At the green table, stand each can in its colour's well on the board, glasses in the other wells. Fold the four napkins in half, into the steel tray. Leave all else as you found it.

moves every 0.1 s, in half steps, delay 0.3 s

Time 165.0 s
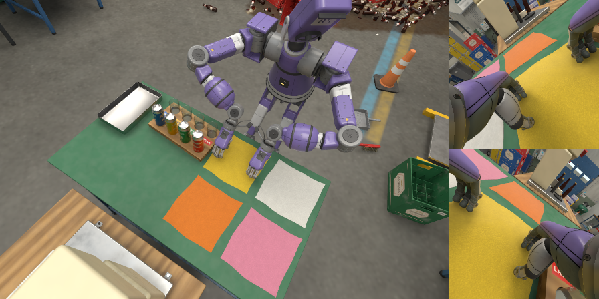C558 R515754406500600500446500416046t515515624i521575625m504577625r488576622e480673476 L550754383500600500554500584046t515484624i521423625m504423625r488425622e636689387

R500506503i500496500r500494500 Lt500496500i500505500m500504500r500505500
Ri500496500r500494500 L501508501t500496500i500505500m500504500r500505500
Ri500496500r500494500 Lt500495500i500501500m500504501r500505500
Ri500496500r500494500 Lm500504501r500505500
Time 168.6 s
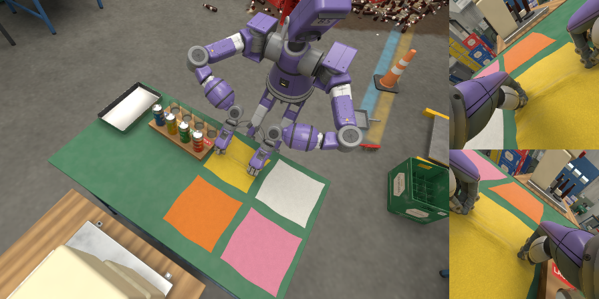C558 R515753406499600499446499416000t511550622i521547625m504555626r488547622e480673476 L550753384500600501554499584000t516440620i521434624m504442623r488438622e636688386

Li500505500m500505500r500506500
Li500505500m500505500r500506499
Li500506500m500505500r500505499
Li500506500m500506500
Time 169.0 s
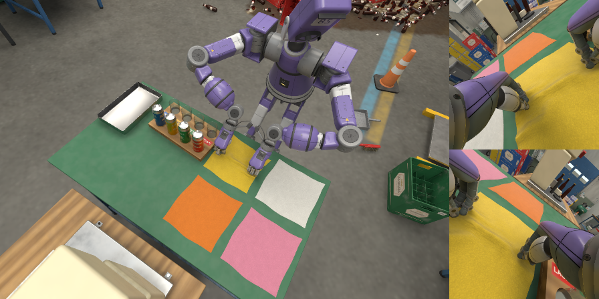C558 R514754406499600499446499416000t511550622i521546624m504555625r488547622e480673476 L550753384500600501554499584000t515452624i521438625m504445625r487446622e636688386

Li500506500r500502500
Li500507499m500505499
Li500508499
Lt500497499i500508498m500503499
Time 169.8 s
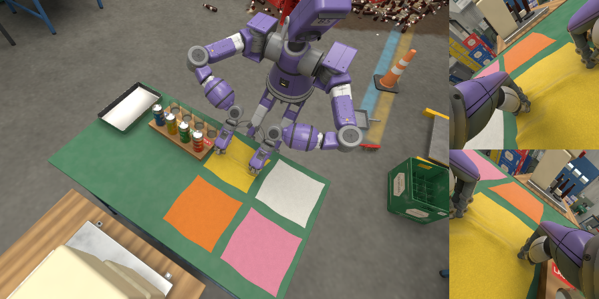C558 R514754406499600499446499416000t511550622i521546624m504555625r488547622e480673476 L550753384500600501554499584000t515457626i522448626m504452626r487453621e636688386

Lm502510494
Lt506468482i497522489
Lm501510494
hold
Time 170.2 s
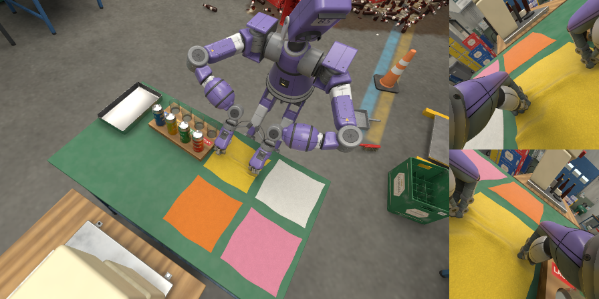C558 R514754406499600499446499416000t511550622i521546624m504555625r488547622e480673476 L550753384500600501554499584000t514450624i522447626m503454625r487453621e636688386

hold
Li497523489
hold
hold
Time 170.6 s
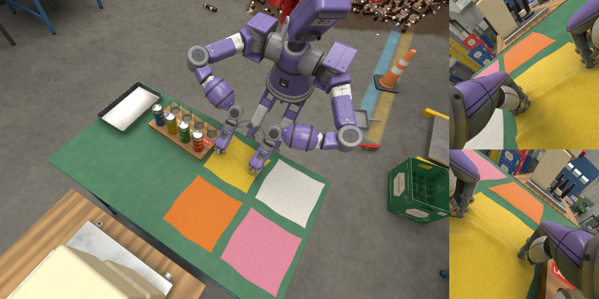C558 R514754406499600499446499416000t511550622i521546624m504555625r488547622e480673476 L550753384500600501554499584000t514449623i522446626m503454625r487453621e636688386

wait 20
Lt506472484
hold
hold
hold
hold
hold
hold
hold
hold
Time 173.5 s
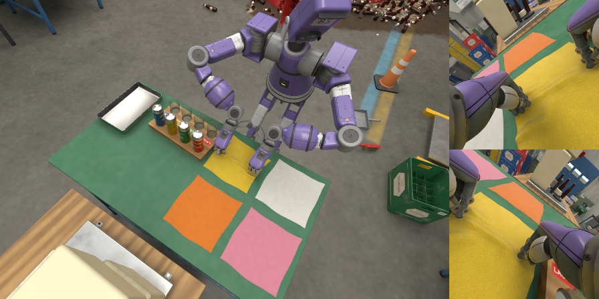C558 R514754406499600499446499416000t511550622i521546624m504555625r488547622e480673476 L550753384500600501554499584000t513444621i522448626m503455625r487453621e636688386

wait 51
R503498503501500499500 L501492499
R503490503 L501486499
R501484501501500499500 L501482499
R501484501 L501484499
R501490501501500499500
hold
Rt506515492i499491495m500491496r500504500 Lt502513503i499502500m501495501r500496500
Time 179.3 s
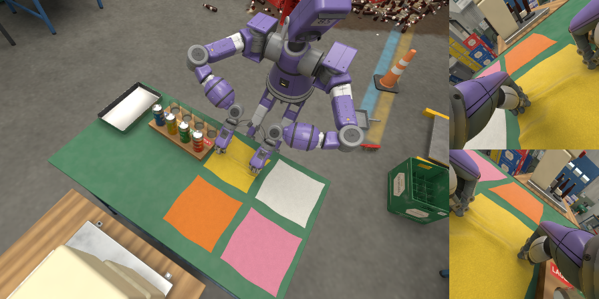C558 R515752406500600500446500416000t511550622i521546624m504556626r488547622e479672476 L551751383500600501554499584000t513444621i522448626m503455625r487453621e637687386

Rt504508496i500496498m500494498 Lt501513502i499501500
Rt503502498i501499500m500496499 Lt500512502i500502500
Rt502497500i501502501m500498500 Lt499510501m500496501
Lt499507501
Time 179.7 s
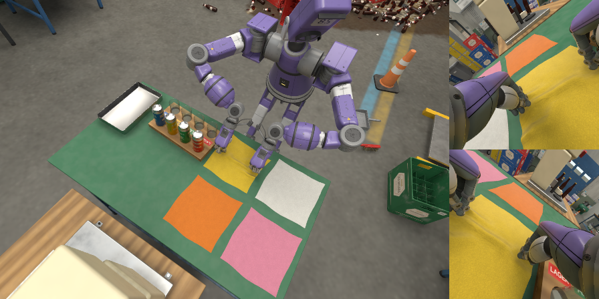C558 R515750406501600501446501416000t511550622i521546624m504556626r488548622e479671477 L551750383500600501554499584000t514445622i523447626m503454625r487453621e637687386

Rt502498500 Lt498506500
Rt502500500i501502501 Lt498504500i500503499m499496501
Rt502500500m500499499 Lt498505501i500502499m499495502r500499500
R500500500501500499500t501490502i503512503m500508501r499510502 L499500499t497515503i501493501m498488504r499490502
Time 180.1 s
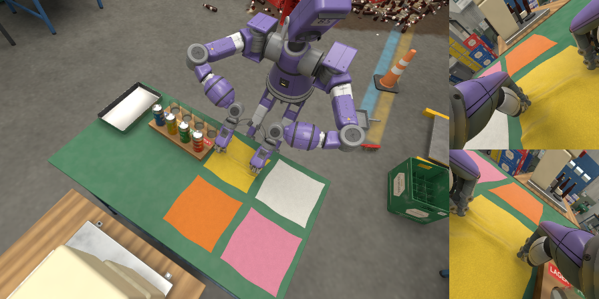C558 R515750406501600500446501416000t511546622i522547625m503555626r488551622e479671477 L551750383500600501554499584000t515450621i523446627m504454624r487449621e637687386

R501500499t501470503i503529505m499522502r499524502 L496498499501500499500t497534504i501475503m498468505r499476502
R500498497501498499500t500458501i502540502m500531501r500533500 Lt497545502i500463502m498458503r499467501
Rt501466499i499534499m501523499 L499500499t500536500i499470500m500472500r501475499
R501500499t501480498i497520497m501517497 L499500499t501520499i498480498m502484498
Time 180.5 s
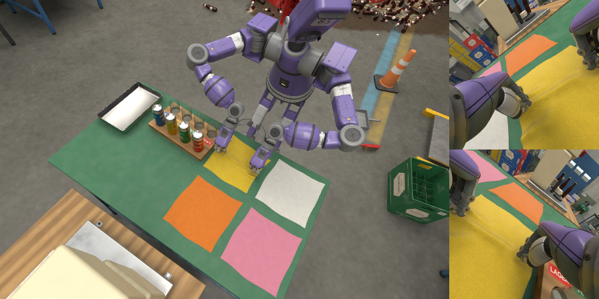C558 R515750406501600501446501416000t512545622i523550625m503556626r487553622e479671477 L551750383500600501554499584000t515452620i524446626m504453624r487447622e637687386

Rt502493499i497506497m501509498r500510498 L497500500i498491498m502493498r501490498
R501500499t501498500m500505499 L497500500t501501500i498497498
Rt501500501 L499500499t501500501i499500499
R501500499i499500500r500501500 L499500499t501499501i499502499r500499500
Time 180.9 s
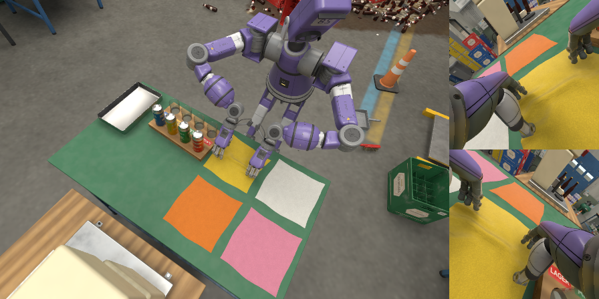C558 R515750406502600502447502415069t513504623i524591627m504586626r487585623e479671476 L550750383501600501554498584070t513497623i524410628m502414627r487415623e636687386

L497500497
R501500499t501501500i499500500 Lt501499501i499502499
R501500499 L497500500
R501500499t501500500 L497500500
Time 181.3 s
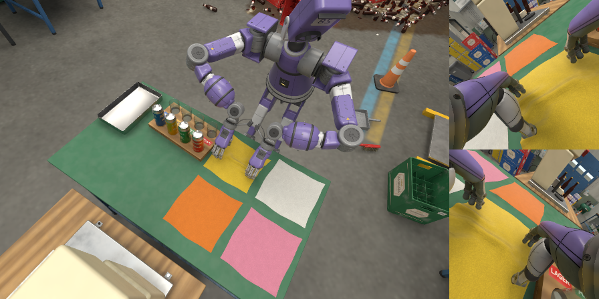C558 R516750406502600502447502415074t514502624i522591626m504591625r487591621e479671476 L550750383501600501554498584075t514498624i522407626m504409626r487409621e636687386

R501500499
R501500499 L499500499
R501500499
R501500499 L497500500
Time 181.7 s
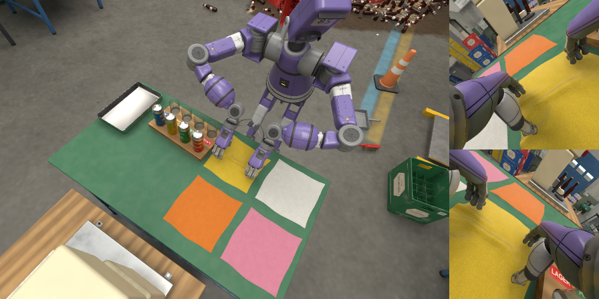C558 R516750405502600502447502415073t515503624i521591626m504591625r487591621e480671476 L549750383501600501554498584073t515498625i521409626m504409626r487409622e635687386

L496500499
R501500499
L497500500
R501500499
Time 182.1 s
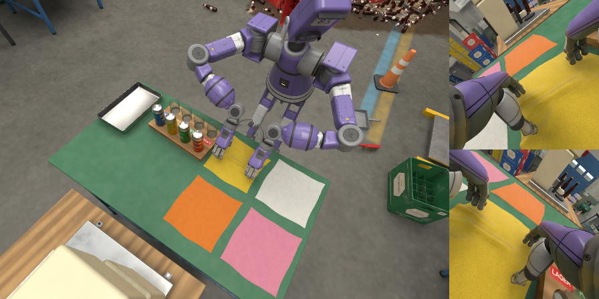C558 R516750405502600502447502415073t515503624i521591626m504591625r487591621e480671475 L549750382501600501554498584073t515498625i521409626m504409626r487409622e635687386

L497500500
R501504499 L499504499
R500510500 L500508500
R500512500 L500512500
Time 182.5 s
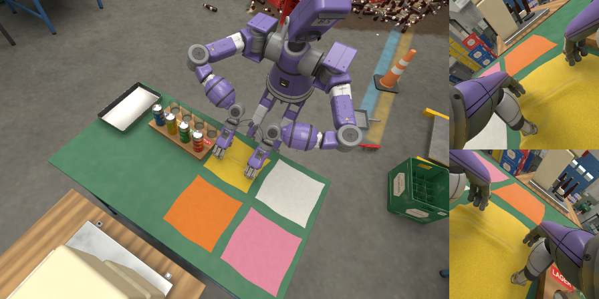C558 R517750405502600502447502415073t515503624i521591626m504591625r487591621e480671475 L548750382501600501554498584073t515497625i521409626m504409626r487409622e634687386

R500510500 L500512500
R500508500 L500510500
R500506500 L500506500
hold
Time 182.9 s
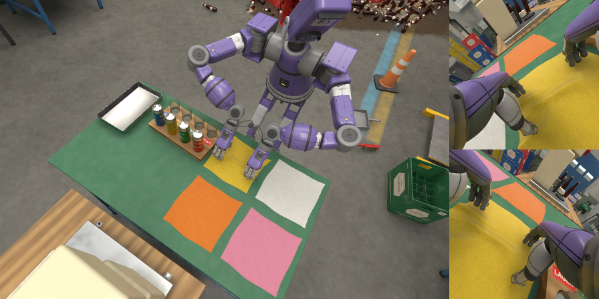C558 R517752405502600502447502415073t515503624i521591626m504591625r487591621e480672475 L548751382501600501554498584073t515497625i521409626m504409626r487409622e634688386

hold
hold
R500502500 L500502500
R500506500 L500504500
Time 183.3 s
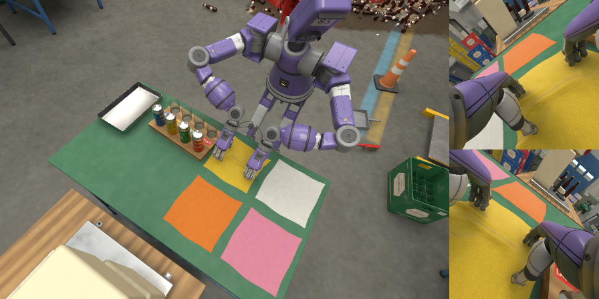C558 R517753405502600502447502415073t515503624i521591626m504591625r487591621e480673475 L548753382501600501554498584073t515497625i521409626m504409626r487409622e634688386

R500508500 L500508500
R500510500 L500508500
L500508500
Rm501501501 L500510500t500497500i500502500m500501500r500504500
Lt501491500i500505500m500503500r500506500
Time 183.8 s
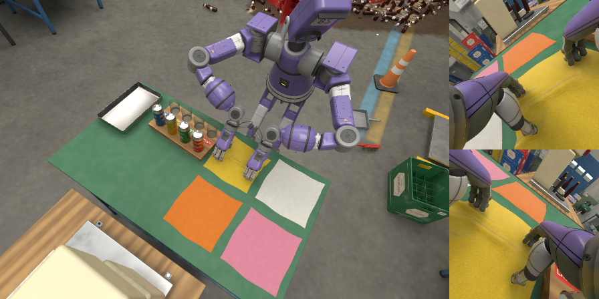C558 R517753404501600501447501415073t515503624i521591626m503590625r487591621e481673474 L548753382501600501554499584073t515497625i521409626m504409625r487409622e634689386

L501510501t501486500i500508500m500504500
Lt500490500m501504500r500504500
Rm501502501 Lt500494500i500505500m501505500r500504500
R501506501 Lt500497500r500504500
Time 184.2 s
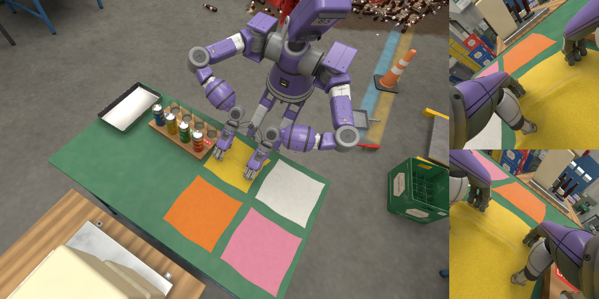C558 R516754404501600500447501415073t515503624i521590626m504590625r487591621e481673474 L548754382500600500554500584068t515494625i521411625m503410625r487413622e634689387

Lt500498500i500503500
R500508500m501502502 Lt500499500r500502500
Lt500499500i500502500
Lt500500499
Li500501500
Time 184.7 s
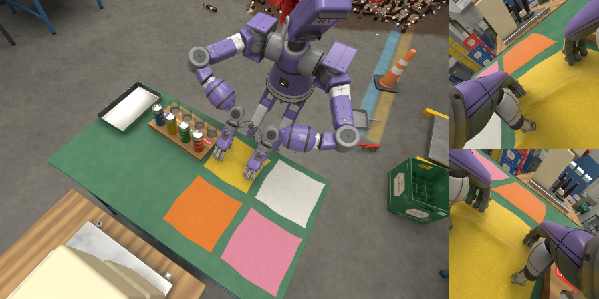C558 R516753405501600500447501415073t515503624i521591626m504590625r487591621e481673474 L547754382500600501554500584064t515492625i521414625m504412625r488419622e634689387

Lr500501500
Rm501503501 Lt500499500i500502500m500504500r500502500
hold
R501508501
R501508501501500499500 L504510501501500499500
Rm501503501
R501508501501500499500
Li500502500
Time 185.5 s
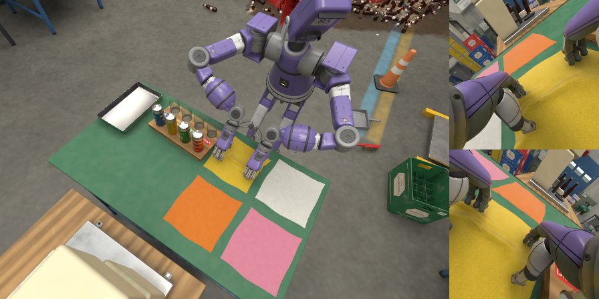C558 R516753405501600500447501415073t515503624i521591626m504590625r487591621e481673474 L547754382500600500554500584063t515492624i521414625m504413625r488421622e634690387

Rm501504501
hold
Rm500504501
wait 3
R500508500500500500500m500504500 L503510503500500500500
hold
Li500502500r500501500
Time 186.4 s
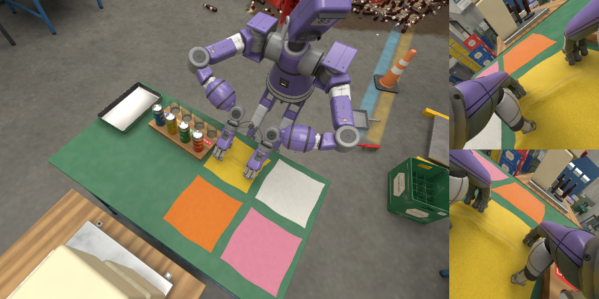C558 R517753405500600500446500416073t515503624i521591626m504591626r487591621e481674474 L548754382500600500554500584062t515491624i521414625m504414625r488421622e634690387

Li500502500m500502500
hold
Lr500501500
hold
Rm500503501
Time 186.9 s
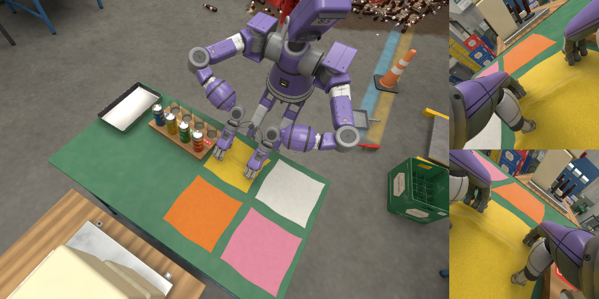C558 R517754405500600499446499416073t515503624i521591626m504591625r487591621e481674474 L548754382499600500554500584060t515491624i521416625m504416625r488422622e634690387

Lt500499500
hold
R500508500t500506500i500495500m500495500r500495500 Lt500494500i500504500m500503500
Ri500489500m500490500 Lt501487500i500509500m500505500
Rr500495500 Lt501478498i500513499m500508500r500501500
Rt500507500i500496500m500499500r500495500 L501512499t502476497i499514499m500508499r500502500
Rt500506500i500498500m500502500r500495500 Lt502477496i499512498m500507499r500504500
Rt500506500 L501510496t502479496i500509498m500507499r500506500
R500510500t500506500 L503508500t500492499i500507499m500506500r500507500
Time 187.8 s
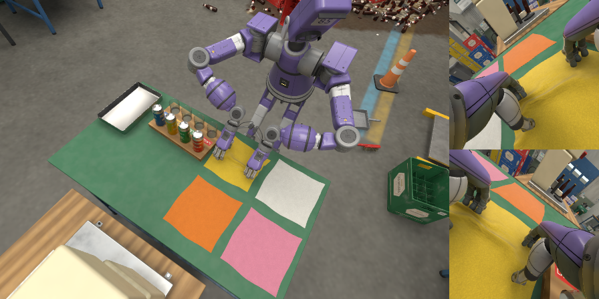C558 R516754404499600499446499416064t515505624i521581626m504587625r487586621e481674474 L548754383499600500554500584048t515485624i521424625m504422625r488423622e634690387

Rt500506500r500499500 Lt498516504i500493502m500497502r500497500
R500500500500500500500t501509500i500496500m500498500r500498500 L500500500500500500500i500489502m500495502
Rt501518499i500491499m500495500 Li500487502m500494502
Rt502523497i500487498m500491499r500497500 Lt500511501i500493501
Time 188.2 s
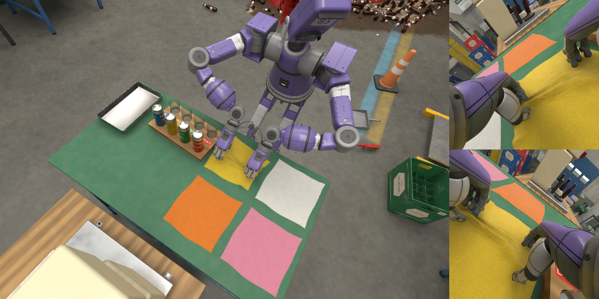C558 R517754405500600499446499416063t515507624i521581625m504588625r487582622e481674474 L548754382499600500554501584019t516464621i521433624m504428624r488429622e634690387

Rt501521497i500487498m500491499r500495500 Lt500510500i500501500m500499500
Rt501516497i500489498m500491499r500493500 Lt500510500
Rt500510498i500492499m500492500r500492500 Lt500508500i500504499
Rt500502500i500496500r500492500
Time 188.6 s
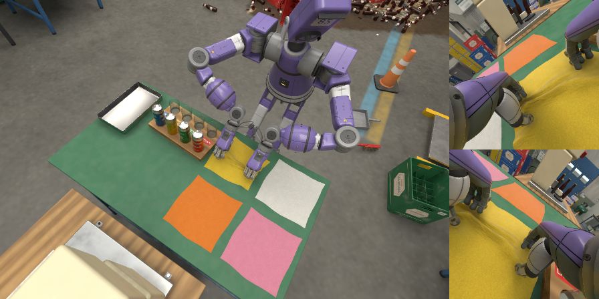C558 R517754405500600499446499416036t516526623i521571624m504582625r487579622e481674474 L547754382499600500554501584042t515479624i521420626m504423626r488423622e634690387

Rt499496502i500499501r500493500 Li500501500
Rt499493502m500498500r500494500 Lm499501500
Rt499495502i500500501r500496500 Lt500502500
Rt500496502i500501501r500497500 Lt500502501
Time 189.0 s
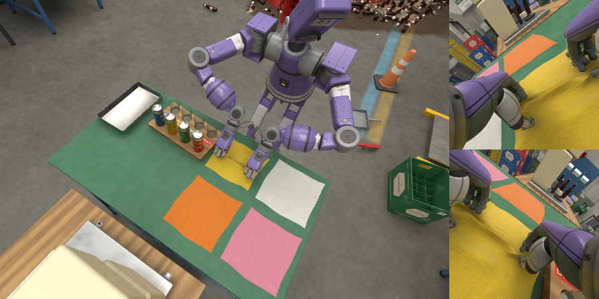C558 R517754405500600499446499416016t516537621i521562623m504573624r487570622e481674474 L547754382499600500554501584046t515485624i521424625m504423625r488423622e634690387

Rt500497501m500499501 Lt500501501
Rr500498500
Ri500499500m500499500r500498500 Lt500501500m501500500
Rt500499500m500499500 Lt500501500
Rt500498500i500500501 Lt500501500
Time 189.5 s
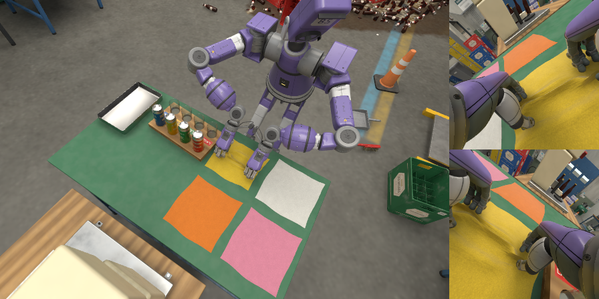C558 R517754405500600499446499416023t515529624i521563625m504571625r487564622e481674474 L547754382499600500554501584045t515484625i521424625m503424625r488423622e634690387

R500504500i500501500 L500506500t500499500
R500508500 L500508500
R500510500t500499501
hold
L501510499
Lt501498500
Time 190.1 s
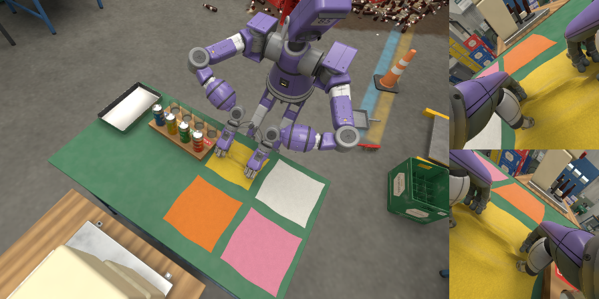C558 R517754405500600499446499416024t515528623i521563625m504570625r487562622e481674474 L547754382499600500554501584045t515484625i521424625m504424625r488423622e634690387

hold
R499508499 L501508499
Lt501497500
Lm499500500
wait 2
